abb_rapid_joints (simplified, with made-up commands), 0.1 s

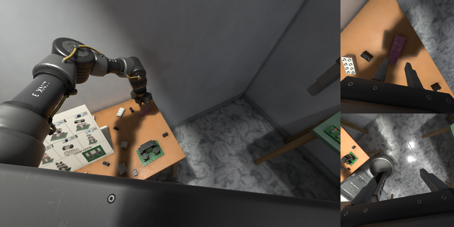R joints 159 47 -128 126 -81 44 147, 371 -350 521, 0 0 -100, 18 -98 0, 110. L joints 85 15 -127 66 -53 10 -51, 595 217 71, -1 0 -100, -30 -95 0, 40. Torso joints 835. Camera 121 7 738, 55 6 -83, 10 -99 0
T_ROB_R: MoveAbsJ [158.9,47.4,-127.7,126.2,-80.8,44.3,147.0], v10, fine, tool0;
T_ROB_R: g_MoveTo 110.0;
T_ROB_L: MoveAbsJ [84.9,14.8,-126.8,66.1,-53.2,10.5,-51.1], v10, fine, tool0;
T_ROB_L: g_MoveTo 40.5;
Set_torso [835.1];

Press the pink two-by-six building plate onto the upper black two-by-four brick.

T_ROB_R: MoveAbsJ [158.9,47.5,-127.7,126.3,-80.8,44.2,147.0], v10, fine, tool0;
T_ROB_L: MoveAbsJ [81.8,12.8,-126.5,58.1,-52.7,11.8,-60.4], v400, fine, tool0;
